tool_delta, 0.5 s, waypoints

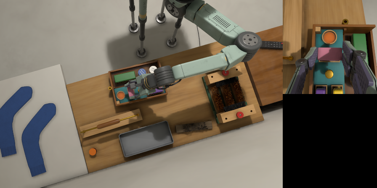R -46 1004 122, -55 83 -13, -23 0 97, 49. Base. Camera 1923, 0 99 11, 100 0 0

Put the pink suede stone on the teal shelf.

R482499528501500498491 B500500500
